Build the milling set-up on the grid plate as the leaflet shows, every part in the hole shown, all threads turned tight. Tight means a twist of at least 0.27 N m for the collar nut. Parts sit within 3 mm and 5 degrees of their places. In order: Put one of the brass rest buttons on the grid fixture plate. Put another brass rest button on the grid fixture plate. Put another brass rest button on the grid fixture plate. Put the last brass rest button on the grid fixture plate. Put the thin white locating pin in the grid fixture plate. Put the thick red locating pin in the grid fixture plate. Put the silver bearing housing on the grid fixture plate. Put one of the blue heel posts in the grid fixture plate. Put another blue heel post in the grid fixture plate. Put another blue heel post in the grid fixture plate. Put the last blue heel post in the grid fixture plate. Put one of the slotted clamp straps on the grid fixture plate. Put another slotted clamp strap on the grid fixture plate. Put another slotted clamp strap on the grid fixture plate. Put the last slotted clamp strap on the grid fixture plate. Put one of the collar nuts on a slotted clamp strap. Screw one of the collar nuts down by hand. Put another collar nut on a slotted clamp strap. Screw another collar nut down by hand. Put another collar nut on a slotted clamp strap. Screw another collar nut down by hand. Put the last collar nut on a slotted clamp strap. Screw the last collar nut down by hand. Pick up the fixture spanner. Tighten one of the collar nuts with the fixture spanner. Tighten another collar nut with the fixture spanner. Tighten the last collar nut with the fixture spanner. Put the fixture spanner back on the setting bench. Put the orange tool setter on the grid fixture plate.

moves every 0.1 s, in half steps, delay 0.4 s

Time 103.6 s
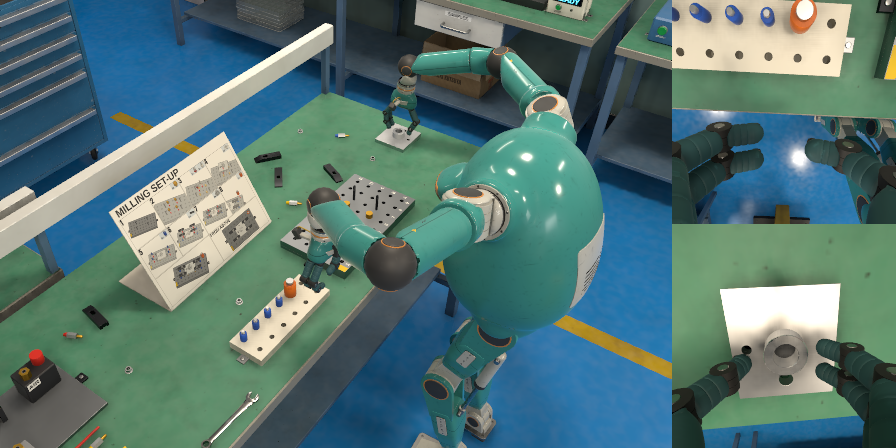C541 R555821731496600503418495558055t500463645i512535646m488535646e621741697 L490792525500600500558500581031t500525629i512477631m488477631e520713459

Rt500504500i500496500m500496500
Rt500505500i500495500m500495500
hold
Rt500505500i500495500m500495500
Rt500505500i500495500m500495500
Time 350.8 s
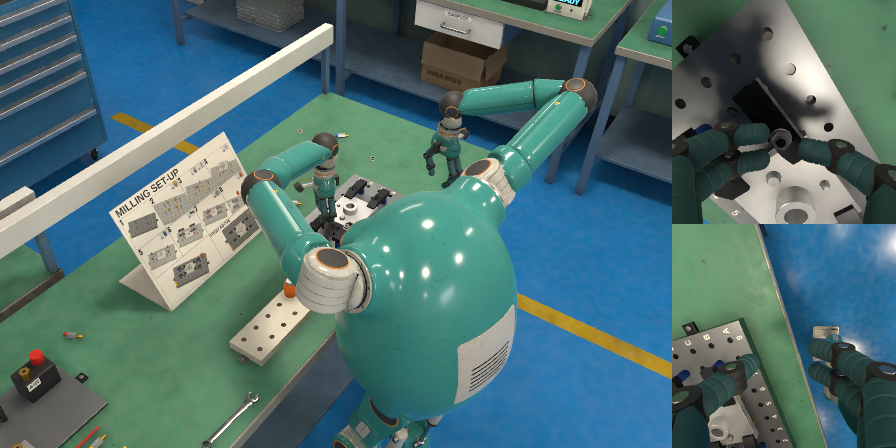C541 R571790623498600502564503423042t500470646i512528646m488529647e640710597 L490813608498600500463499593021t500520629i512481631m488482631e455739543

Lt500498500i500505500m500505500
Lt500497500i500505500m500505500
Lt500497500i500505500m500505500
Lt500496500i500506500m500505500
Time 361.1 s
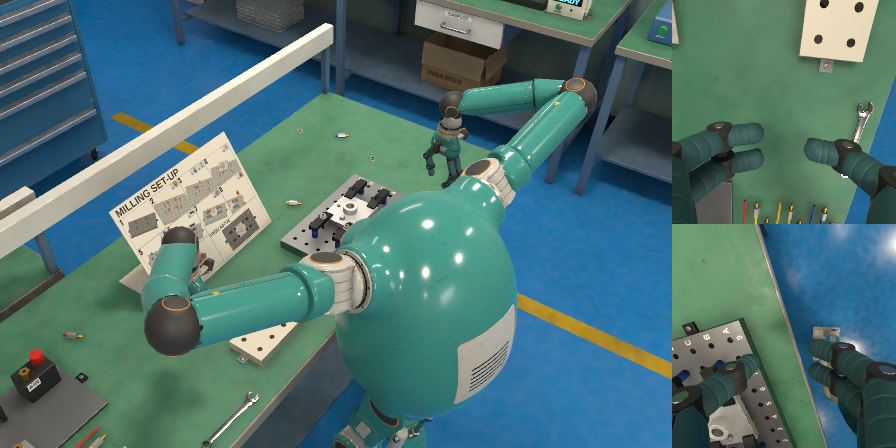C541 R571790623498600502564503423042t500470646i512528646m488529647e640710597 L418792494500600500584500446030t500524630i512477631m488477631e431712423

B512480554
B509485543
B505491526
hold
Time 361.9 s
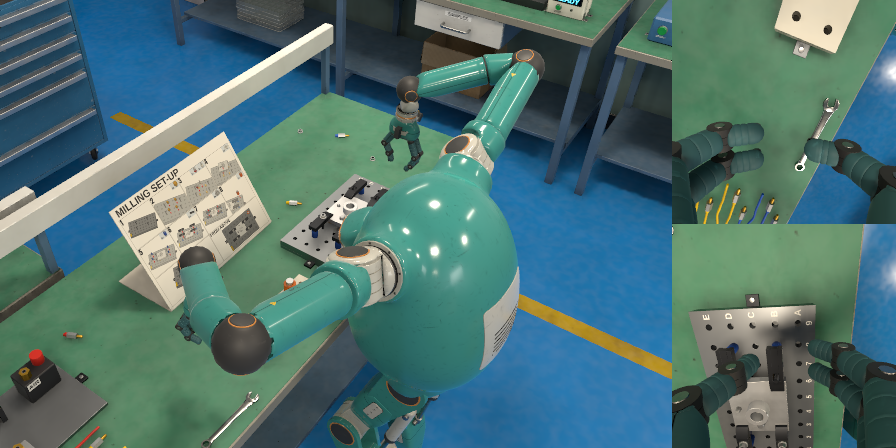C541 R545790642498600501581502442042t500470646i512528646m488529647e617710634 L429792479500600500595500469030t500524630i512477631m488477631e459712413

hold
hold
Ri500501500
Rt500495501i500505501m500505501
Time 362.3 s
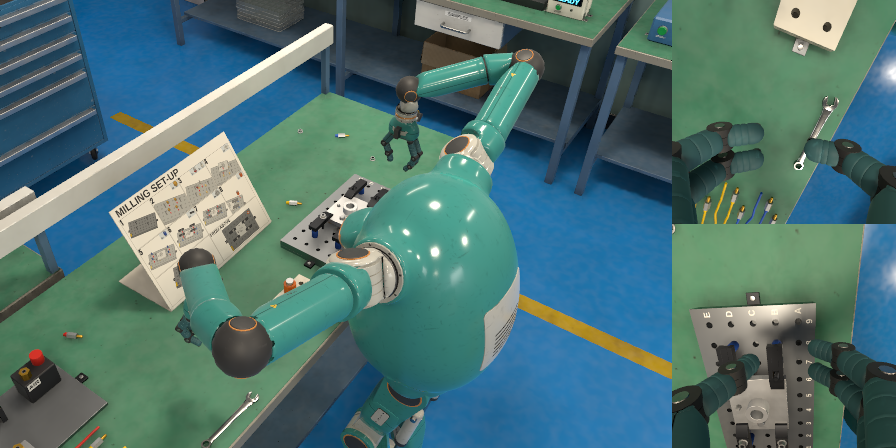C541 R545790641498600501581503442042t500470646i512528646m488529647e618710634 L429792478500600500595500469030t500524630i512477631m488477631e459712413

Rt500486503i500517503m500518503
Rt500468503i500533503m500531503
Rt500464500i500536500m500533500
Rt500472498m500528497
Rt500486497i500515496m500517496
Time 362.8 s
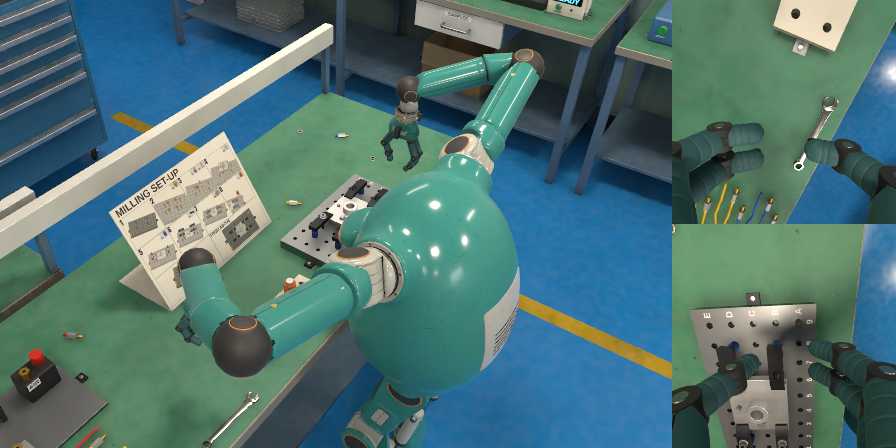C541 R545790642498600501581503442044t500469646i512530647m488530647e618710634 L429792478500600500595500469030t500524630i512477631m488477631e459712413

Rt500491497
Rt500495498
R501500502t500500499i500498500m500498500
R495496518501514502500t500511500i500489500m500489500
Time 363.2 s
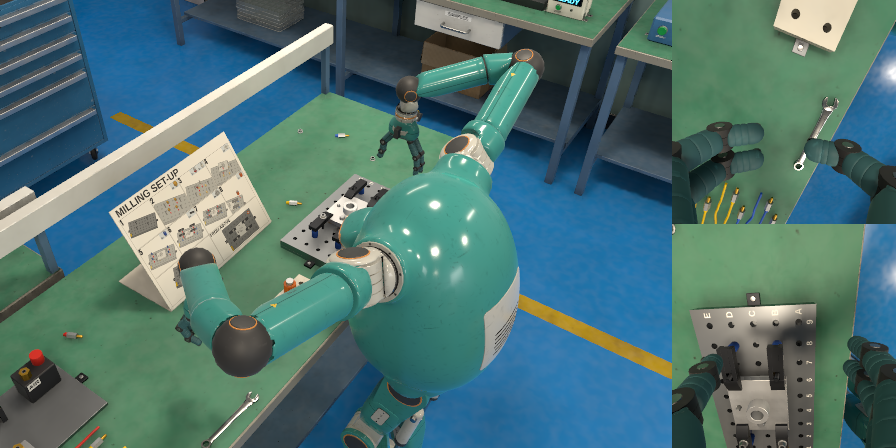C541 R545790642498600501581503442117t500432648i512567649m488565649e618710634 L429792478500600500595500469030t500524630i512477631m488477631e459712413

R491502542501532502500t500512500i500488500m500488500
R485512563498546501500t500511500i500489500m500489500
R482520576498558501500t500508500i500489500m500489500
R480522583498562501500t500506500i500488500m500489500
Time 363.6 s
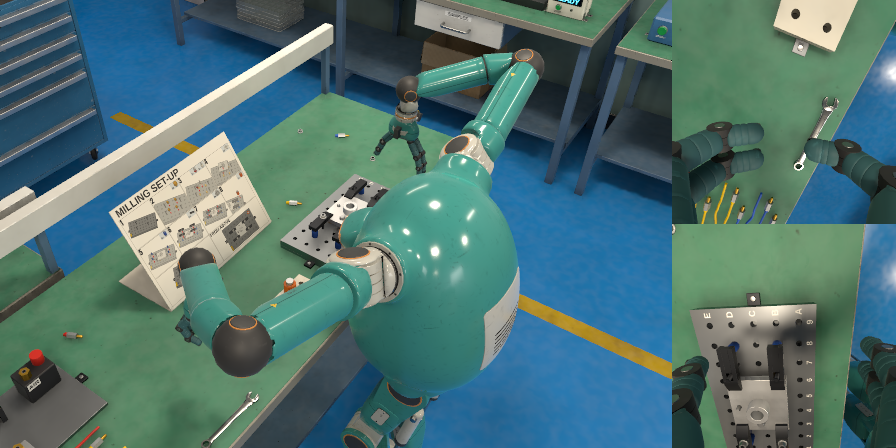C541 R545790642498600501581503442126t500425646i512572646m488573647e618710634 L429792478500600500595500469030t500524630i512477631m488477631e459712413

R482520582498562501500t500505500i500489500m500489500
R482520582498562501500t500506499i500489497m500489499
R480520583498562501500t500507499i500488492m500489494
R480522583498562501500t500508499i500487487m500488489
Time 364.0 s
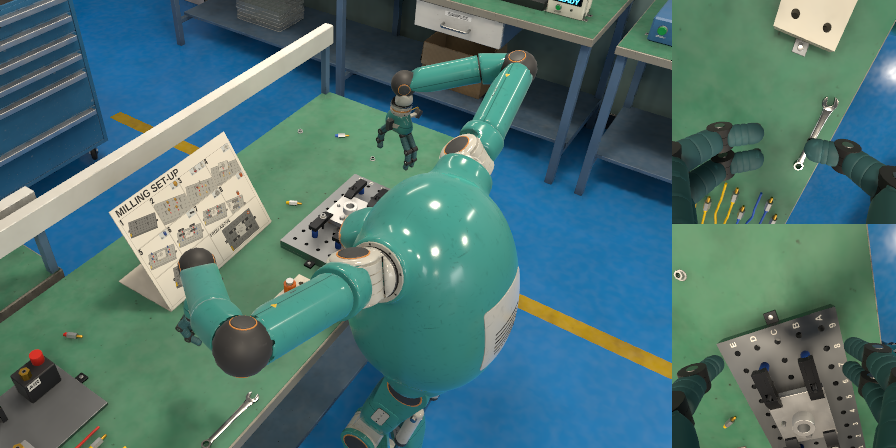C541 R542792654497600502558503418102t500439646i512558647m488558647e614714638 L429792478500600500595500469030t500524630i512477631m488477631e459712413

R480522583500562500500t500509498i500488487m500488485
R480524583500562500500t500510495i500489491m500489489
R479530581500560500500t500510492i500490496m500490494
R482546576500556500500t500510488i500494499m500492498e439536520
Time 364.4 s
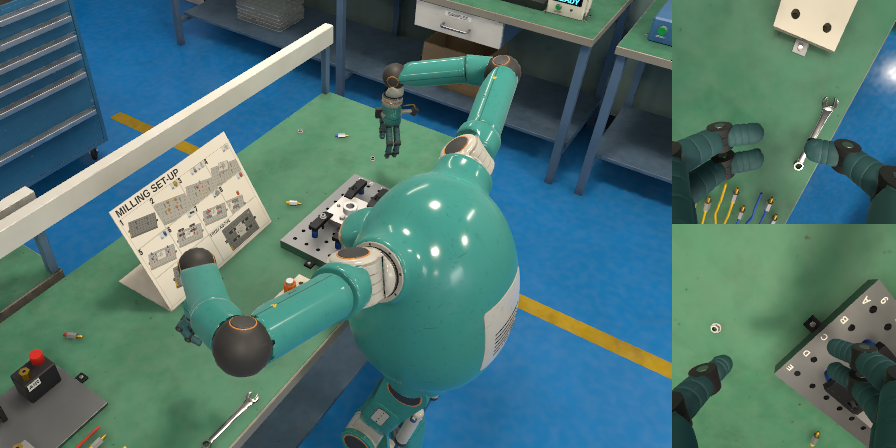C541 R537797673498600500513501401079t500447646i512542644m488543645e606721644 L429792478500600500595500469030t500524630i512477631m488477631e459712413

R484564567500550500500t500511489i500496500m500495500
R488568545502532499500t500509492m500497500
R495566520502516499500t500507497
R500542508t500506499
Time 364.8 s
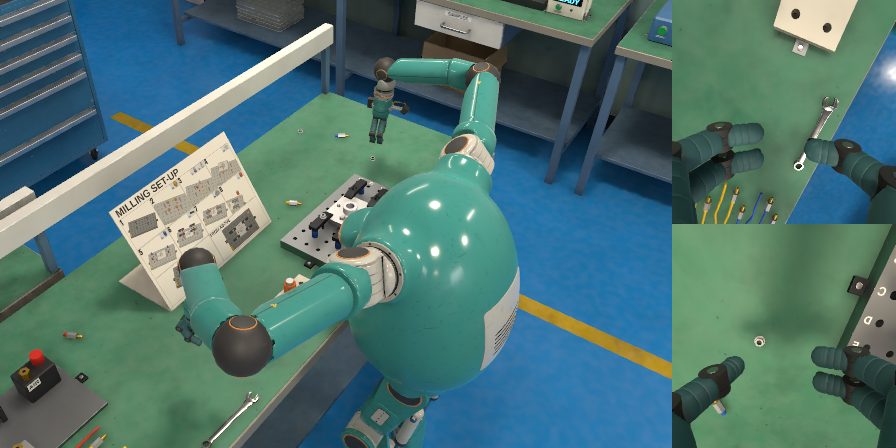C541 R533803691498600500466499406052t500459641i512527631m488529631e594729649 L429792478500600500595500469030t500524630i512477631m488477631e459712413

R501516502t500495504i500499500m500499500
Rt500503500
hold
hold
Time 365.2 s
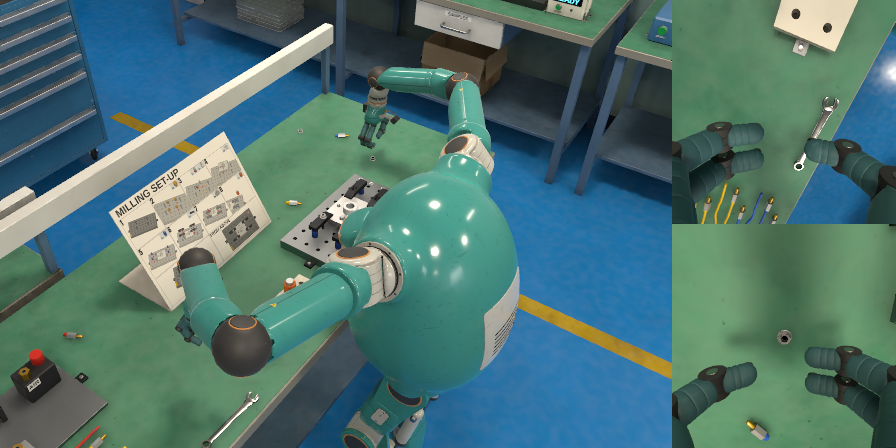C541 R530817701499600500442499418035t500471629i512523631m488524631e584738652 L429793479500600500595500469030t500524630i512477631m488477631e459712413

hold
hold
hold
hold
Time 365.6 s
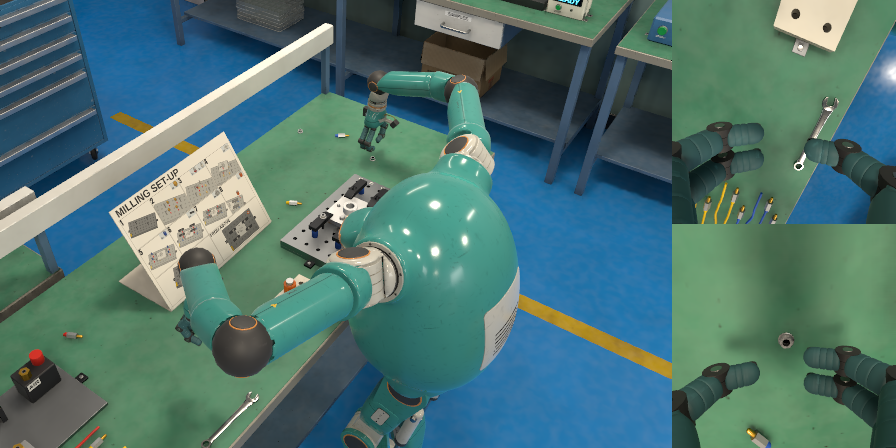C541 R530819701499600501442500419032t500474630i512523631m488523630e583739652 L429792478500600500595500469030t500524630i512477631m488477631e459712413

R500506500500510500500
R502514499500520500500
R501518498498526501500
R499518498498530501500
R498518499500534500500
R499520498499534498500
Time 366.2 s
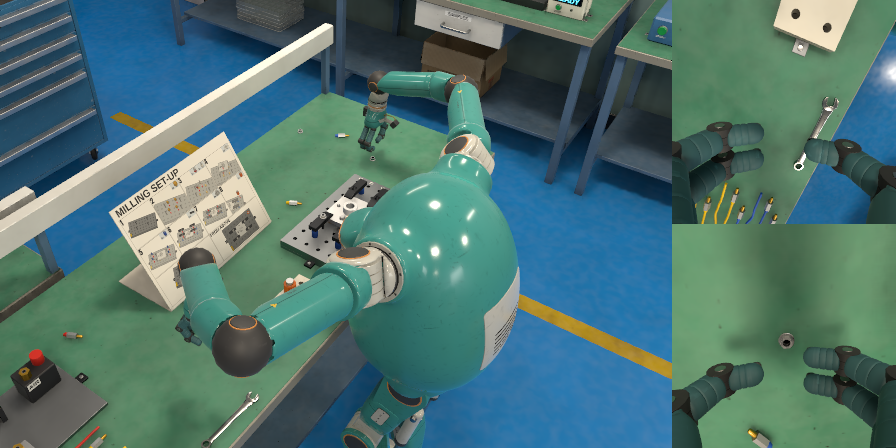C541 R531819701499600501439500420030t500476629i512523631m488523630e583739652 L429792478500600500595500469030t500524630i512477631m488477631e459712413

R499520498498532499500
R499520498498530501500
R499522498500522500500
R499524498500514500500
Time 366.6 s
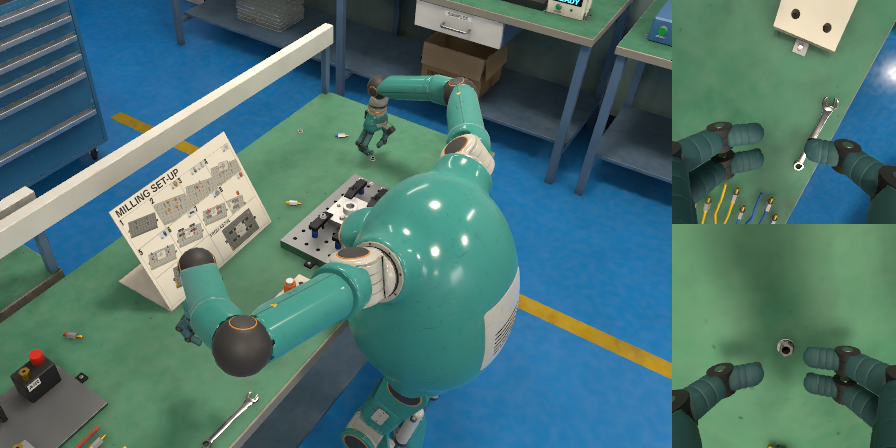C541 R531823701499600500423500436030t500476629i512523631m488523630e583741652 L429792478500600500595500469030t500524630i512477631m488477631e459712413

hold
R500504500
hold
hold
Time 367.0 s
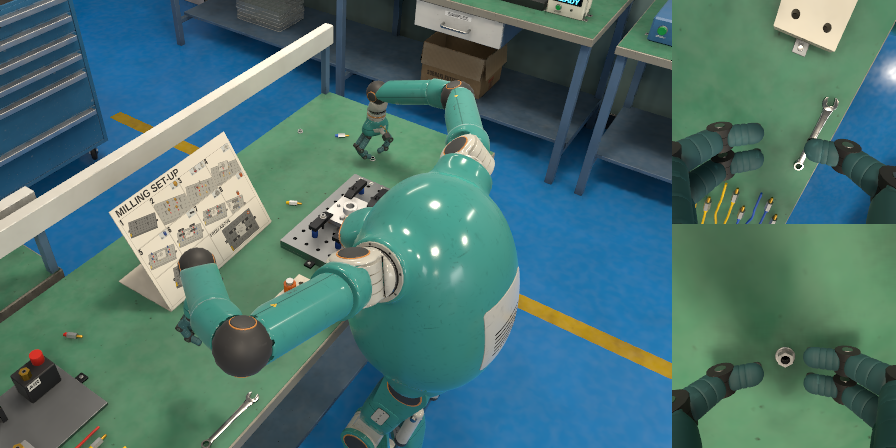C541 R531828700500600500411500454030t500476629i512523631m488523630e581744652 L429792478500600500595500469030t500524630i512477631m488477631e459712413

R500502500
R502504499
R502506499
R500506500
hold
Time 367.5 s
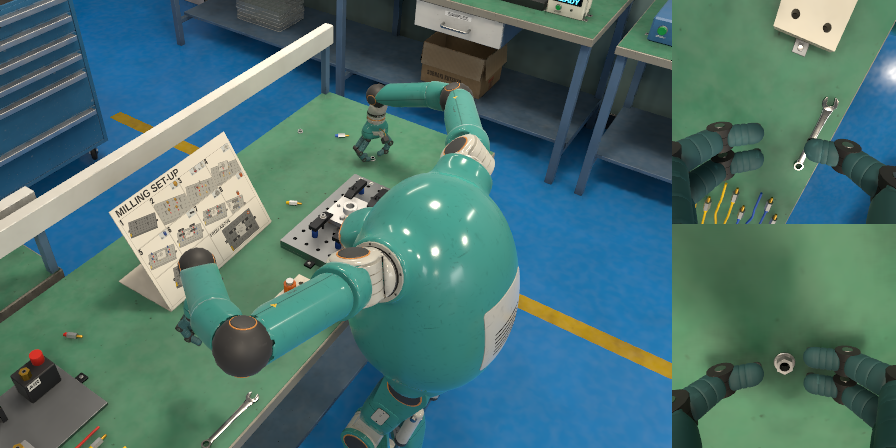C541 R531830700500600500410500457030t500476629i512523631m488523630e581745652 L429792478500600500595500469030t500524630i512477631m488477631e459712413

R500504500
R500504500
R500504500
R500504500
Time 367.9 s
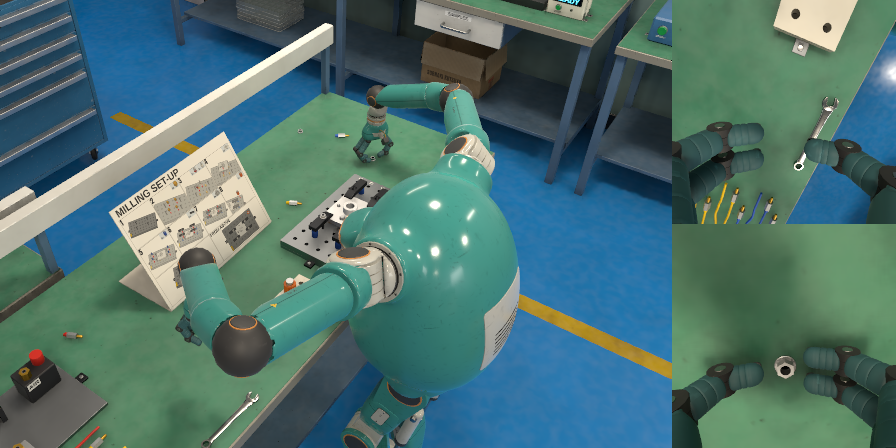C541 R531831700500600500410500457030t500476629i512523631m488523630e581745652 L429792478500600500595500469030t500524630i512477631m488477631e459712413

R500506500
R498506501
R500500500
R500492500i500501500
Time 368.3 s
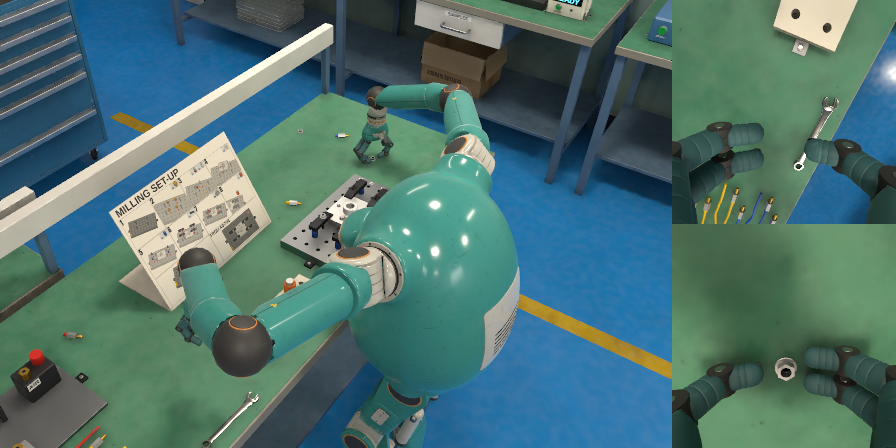C541 R531832700500600500410500457030t500476629i512523631m488523630e581746652 L429792478500600500595500469030t500524630i512477631m488477631e459712413

R500492500
hold
hold
hold
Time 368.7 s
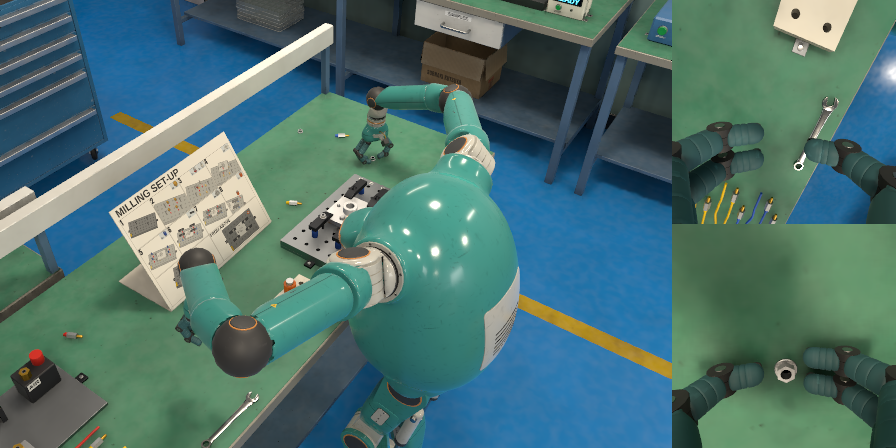C541 R531832700500600500410500457030t500476629i512522630m488523630e580746652 L429793478500600500595500469030t500524630i512477631m488477631e459712413

R500498500
R500494500
Rt500501500i500499500m500499500
Rt500505500i500495500m500495500
hold
Rt500504500i500495500m500495500
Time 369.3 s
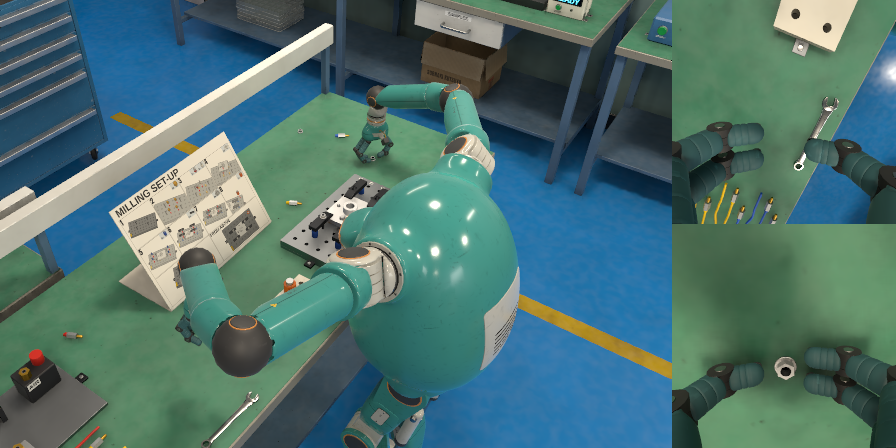C541 R531831700500600500410500457030t500476629i512523630m488523630e581746652 L429792478500600500595500469030t500524630i512477631m488477631e459712413

Rt500503500i500495500m500495500
Ri500495500m500495500
Rt500503500i500495500m500495500
Rt500503500i500495500m500495500
